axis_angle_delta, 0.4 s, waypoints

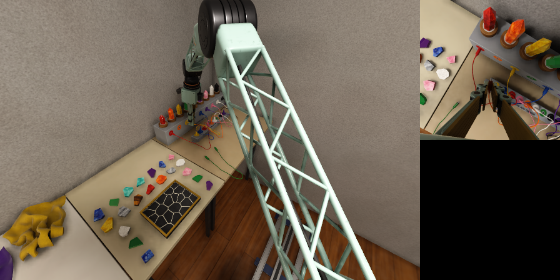R 983 291 165, 6 7 -100, 96 -28 3, 11. Base. Head -2 40. Camera 65 207 774, 77 -3 -64, -4 -100 0

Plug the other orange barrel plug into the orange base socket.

position: 1.8 5.4 -1.4; rotation: 0.13 0.03 -0.99 19.8; gripper: 0.0
base: 0.0 0.0 0.0
